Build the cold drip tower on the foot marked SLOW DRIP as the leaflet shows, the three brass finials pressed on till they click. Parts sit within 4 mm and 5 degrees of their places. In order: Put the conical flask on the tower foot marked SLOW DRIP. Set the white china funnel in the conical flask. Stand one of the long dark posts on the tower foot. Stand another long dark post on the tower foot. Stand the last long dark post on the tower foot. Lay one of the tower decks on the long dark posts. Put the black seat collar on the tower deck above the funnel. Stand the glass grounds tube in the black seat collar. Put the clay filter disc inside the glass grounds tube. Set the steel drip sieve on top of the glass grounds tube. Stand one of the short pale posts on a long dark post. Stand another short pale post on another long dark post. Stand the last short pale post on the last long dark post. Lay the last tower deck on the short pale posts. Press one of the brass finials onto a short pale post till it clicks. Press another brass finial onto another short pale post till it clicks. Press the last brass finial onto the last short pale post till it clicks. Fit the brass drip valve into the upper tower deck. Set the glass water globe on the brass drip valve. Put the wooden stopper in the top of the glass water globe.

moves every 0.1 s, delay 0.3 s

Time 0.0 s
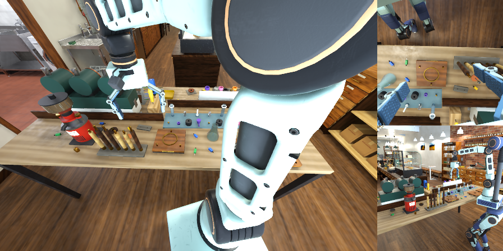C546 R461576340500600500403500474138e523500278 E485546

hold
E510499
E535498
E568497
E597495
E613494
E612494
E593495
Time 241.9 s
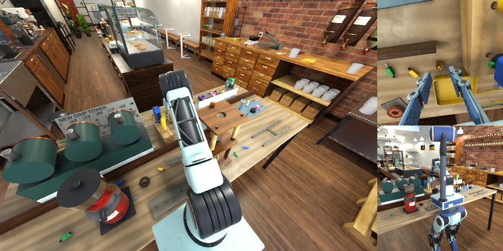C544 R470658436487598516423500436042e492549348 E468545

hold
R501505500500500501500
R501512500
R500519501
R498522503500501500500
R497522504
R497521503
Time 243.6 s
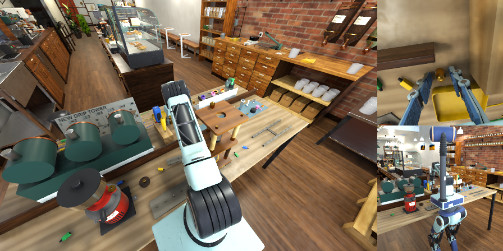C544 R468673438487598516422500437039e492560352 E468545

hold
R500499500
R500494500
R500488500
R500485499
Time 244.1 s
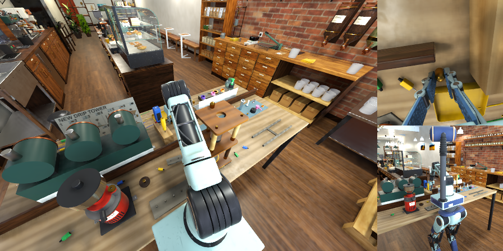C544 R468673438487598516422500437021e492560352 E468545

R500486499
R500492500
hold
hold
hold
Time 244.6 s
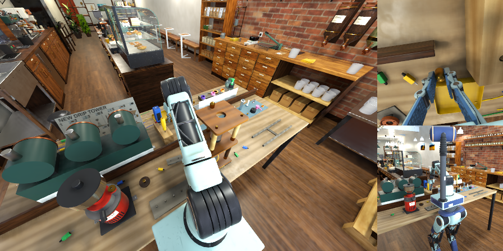C544 R468667438487598516422500437021e492556351 E468545

R502491499500499500500
R504481498500498500500
R507468497500498500500e503480492
R510459496500497500500e505475489
R513452495500496500500
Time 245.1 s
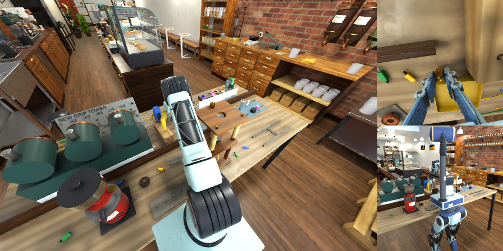C544 R469665437487598516423500436021e492555350 E468545

R516450494499495500500
R518450494499495500500
R520452493499496500500
R520457492500496500500
R520463492500496500500
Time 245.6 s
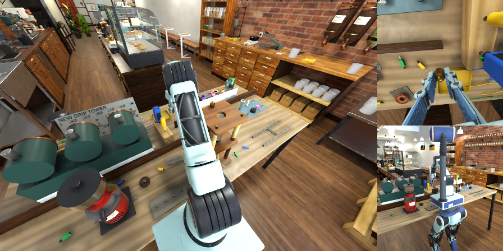C544 R476640435485598515428500431021e497541344 E468545

R516475494499497500500
R513482496499498500500
R514483494500497500500
R520476491500497499500
R529470487500496500500
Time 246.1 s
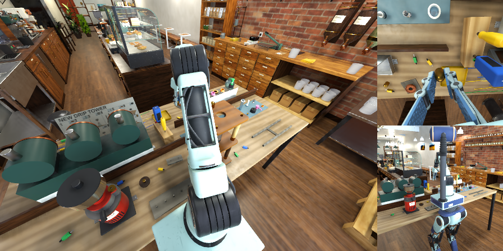C544 R486621431484598514432499426021e504530337 E468545

R533467484500495500500
R533469482500496500500
R529474483499496499500
R521482488
R516488492499498500500
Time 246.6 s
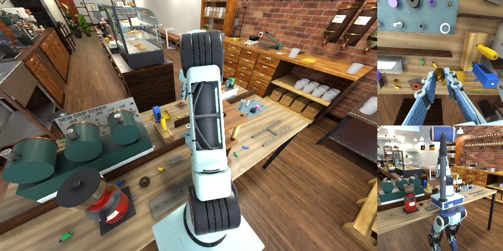C544 R500606425483598514438500422021e511521330 E468545

R517487490500498500500
R523482485500497500500
R531477478500496500500
R535475474500496500500
R533477474499496500500
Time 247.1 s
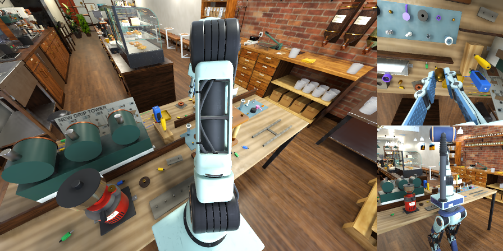C545 R511597418482598512442500419021e516516323 E468545

R528480477499496499500
R520487483
R514491486499498500500
R516490484500498500500
R522486478500497500500
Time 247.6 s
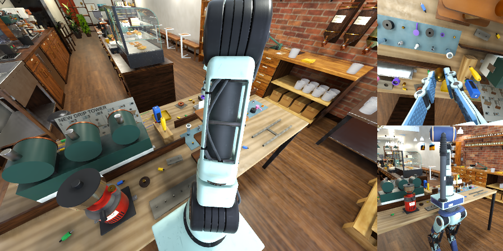C544 R528585405482598511448500415021e522509312 E468545

R527482471500497500500
R529482467500496500500
R525485469499496500500
R519488475499497499500
R513492482499498499500
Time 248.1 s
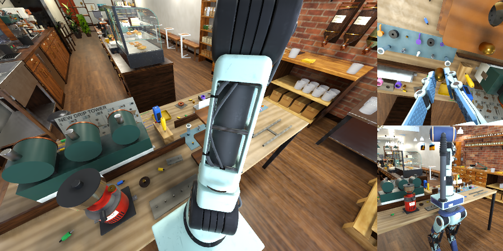C544 R539577393481598510452500412021e524505304 E468545

R512493482499498500500
R515492475500498500500
R519489468500497500500
R518490467500497500500
R515493472499497500500
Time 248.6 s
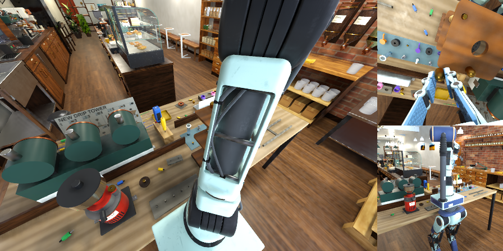C544 R549572380481598509457500410021e525502295 E468545

R510497479
R508499481499498500500
R510506475500498500500
R512512470500497500500
R509514476
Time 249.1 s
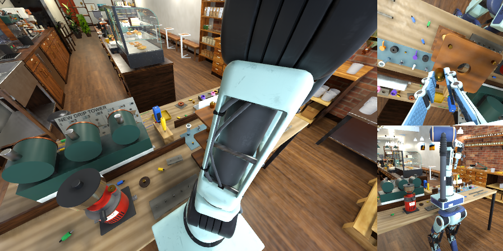C544 R557568365480598508461500408021e525500285 E468545

R505513485
R502508493499499499500
hold
R500500500
hold
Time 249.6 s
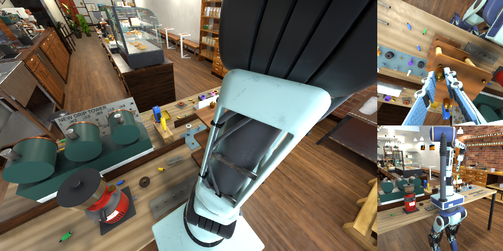C544 R561574353480598507464500407021e523499278 E468545

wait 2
R500501500
R500503500
R500504499
R499504499
R499504499
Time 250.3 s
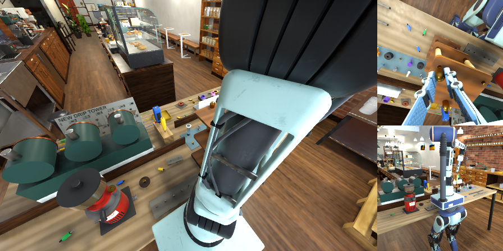C544 R561575353480598507465499406021e523499277 E468545

R500505500
R500505500
R500505500
R500504500501500500500
R500504500
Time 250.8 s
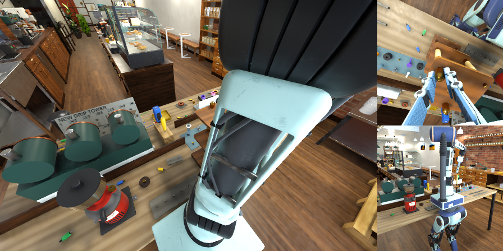C544 R561577353480598507465499406021e523499277 E468545

R500505500
R500505500
R500505500
R500507500
R500509500
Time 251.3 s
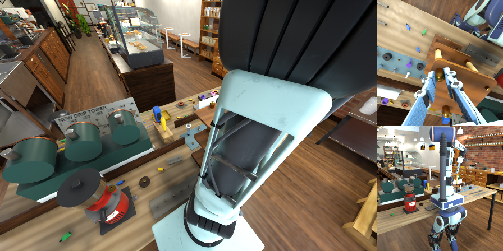C544 R561580353480598508465500406021e523499277 E468545

R500511500
R500513500
R501500501500500500500
R501500500499500500500
hold
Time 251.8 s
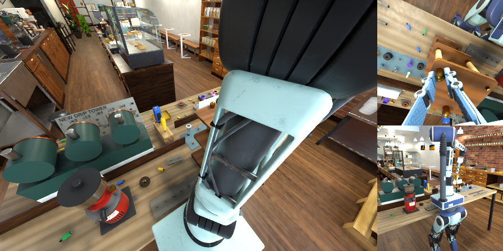C544 R561580353480598509465501406021e523499277 E468545

hold
R500500500
hold
hold
R500499500499500500500
R500498500
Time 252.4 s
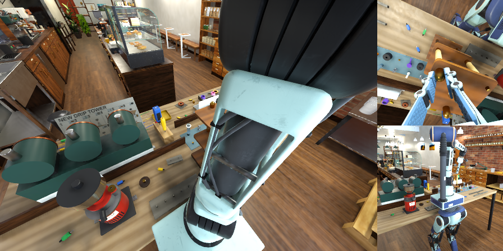C544 R561580353480598508465500406021e523499277 E468545

hold
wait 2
R500500499
R500501499500500500513
hold
hold
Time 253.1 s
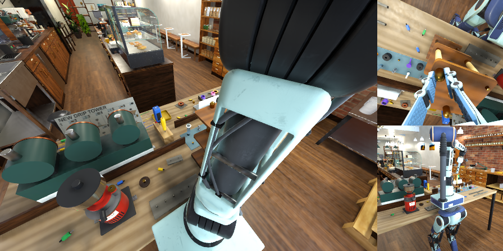C544 R561580353480598507465500406021e523499277 E468545

hold
R500499500
R502493500
R502485500
R500477501500501501500
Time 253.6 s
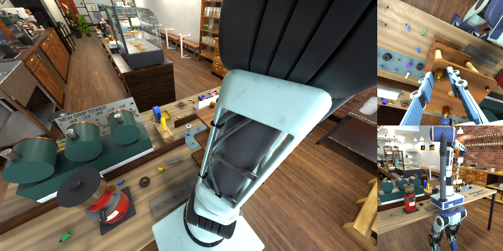C544 R561580353480598507465500406034e523499277 E468545

R494472506501503501508
R480476516501507502500
R465481525501510504500
R458488531502511505500
R457493532503511505500
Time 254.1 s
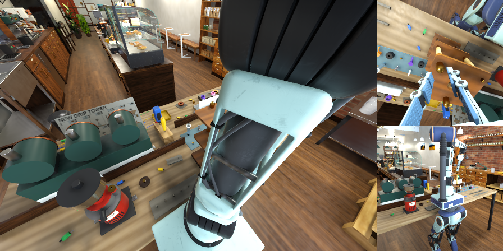C544 R561570354480598508463500407035e523499277 E468545

R460496528503510505500
R466498524503509504500
R475500518502507503500
R481501514502505502500
R479503516502506503500
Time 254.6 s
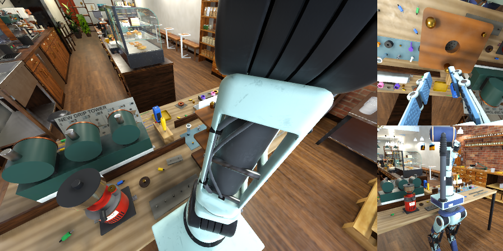C544 R540564369475595516446500416042e522499277 E468545

R472506520503508503500
R466515525503509503500
R462522527504510504500
R465530526504511504500
R469536523504510503500
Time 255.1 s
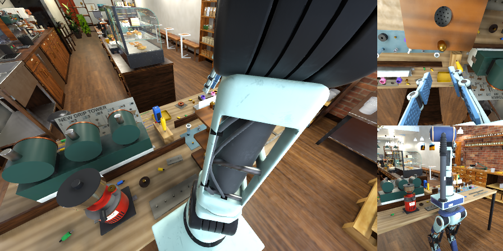C544 R526565379473593523435500424042e521499278 E468545

R474539519503508502500
R479539516503507502500
R485532511503505502500
R491522507502503501500
R497510503
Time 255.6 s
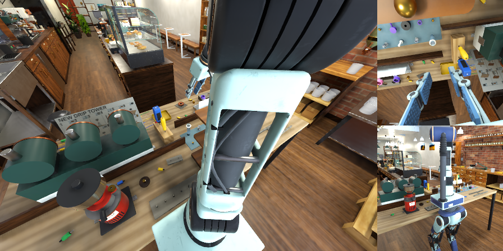C544 R508582392473590533422500437042e519500283 E468545

hold
hold
R500500499
R500501500
hold
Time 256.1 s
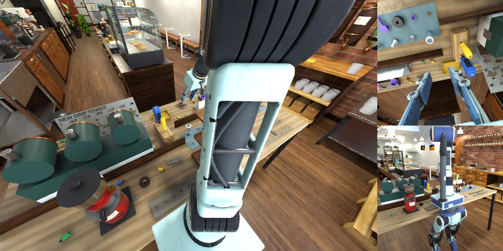C544 R503592396473589537419500441042e519500287 E468545

B500498500
B500495500
B500492500
B500489500
B500486500
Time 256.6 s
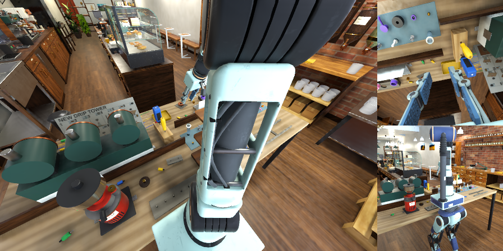C544 R503593396473589537419500441042e519500287 E468545

B500484500
B500482499
B499480499
B499477500
B500475500
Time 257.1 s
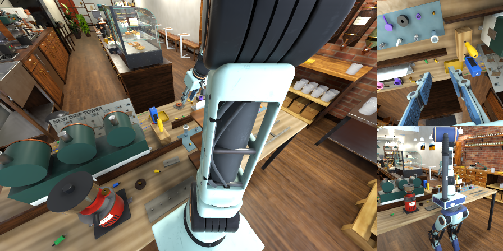C544 R503593396473589537419500441042e519500287 E468545

B500473500
B500472499
B500470499
B500468500
B499466500
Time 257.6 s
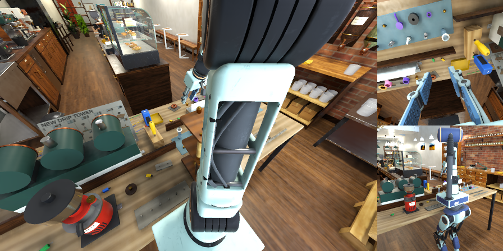C544 R503593396473589537419500441042e519500287 E468545

B499464499
B500464499
B500463500
B500462500
B499461499
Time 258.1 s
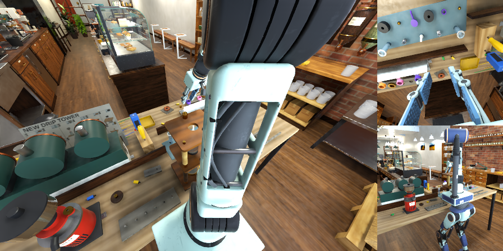C544 R503593396473589537419500441042e518500287 E468545

B499461499
B500461500
B500461500
B500460499
B499460499
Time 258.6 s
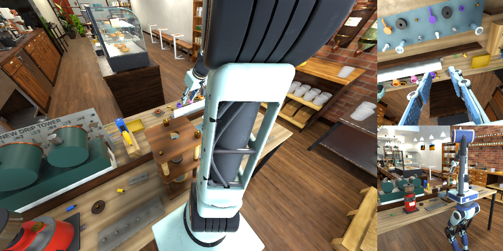C544 R503593396473589537419500441042e519500287 E468545

B499461499
B499462500
B500463500
B500464499
B500465499
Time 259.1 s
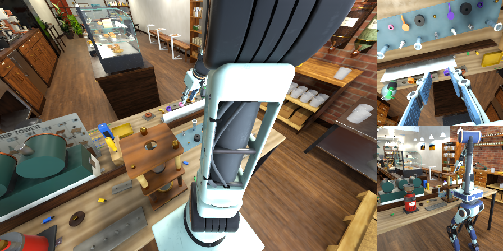C544 R503593396473589537419500441042e519500287 E468545

B500466500
B500468500
B499470499
B499472499
B500473500
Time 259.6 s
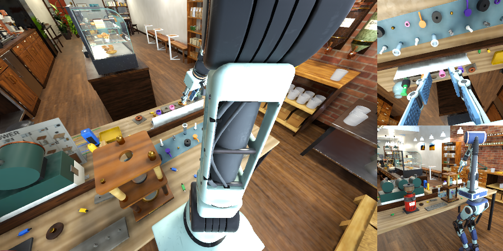C544 R503593396473589537419500441042e519500287 E468545

B500475500
B500477500
B500480500
B500482500
B499484499
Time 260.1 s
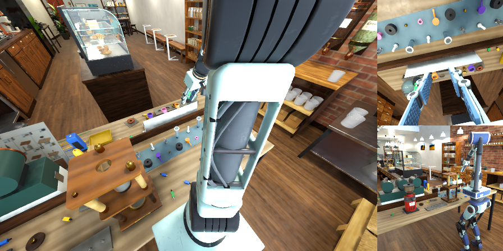C544 R503593396473589537419500441042e519500287 E468545

B499487499
B500489500
B500492500
B500495500
hold
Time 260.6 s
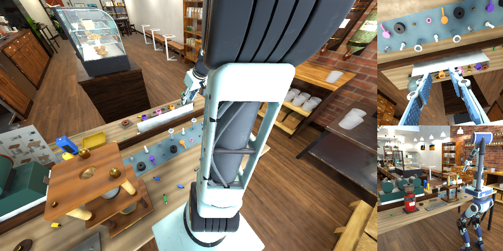C544 R503593396473589537419500441042e519500287 E468545

hold
hold
E509501
E532503
E564507
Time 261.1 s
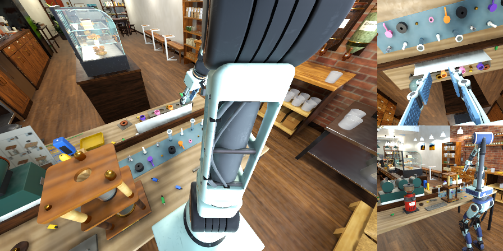C544 R503593396473589537419500441042e519500287 E468545

E597511
E623514
E637516
E639516
E628514
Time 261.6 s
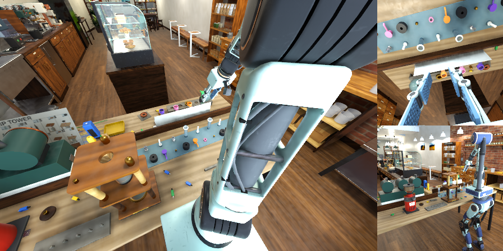C546 R541592392482589542408500461042e531500283 E481546

E605512
E572508
hold
hold
hold
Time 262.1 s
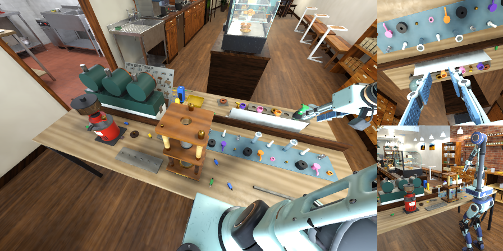C550 R637591331514589543405500530042e559498254 E522551

hold
hold
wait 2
R496499507500501500500
R490497515501503500500
R483494527502505499500
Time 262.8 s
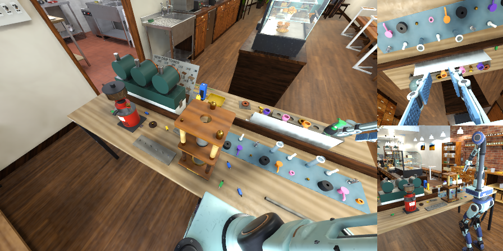C551 R649590312519589541410500543042e561498246 E530552

R479493537502507498500
R478492544503508498500
R479493548503509499500
R483494549503509499500
R486495551503509498500
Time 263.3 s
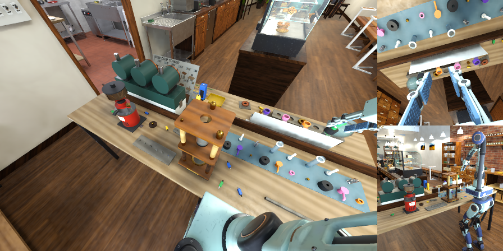C551 R643588323524588541413500549042e558498247 E530552

R488495552503509498500
R490496553503510498500
R494497553504510498500
R496498552504509498500
R499499545503507498500
